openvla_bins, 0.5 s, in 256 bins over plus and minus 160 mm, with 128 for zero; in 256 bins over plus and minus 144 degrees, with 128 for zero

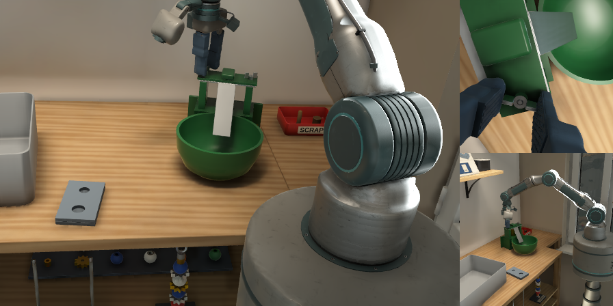R -70 -209 1420, -10 86 50, -58 36 -73, 33. Base. Camera 741, 9 -86 -50

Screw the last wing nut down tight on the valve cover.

124 125 132 125 149 140 70 128 128 128
